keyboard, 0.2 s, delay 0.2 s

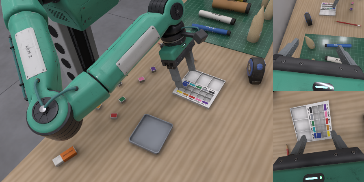R 97 509 510, 26 95 -18, -57 0 -82, 71. L 347 362 807, -26 66 -70, -82 23 52, 110. Camera 561, -7 74 67, 99 10 0

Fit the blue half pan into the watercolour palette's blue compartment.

R> a16 r25 w5 q2 z39
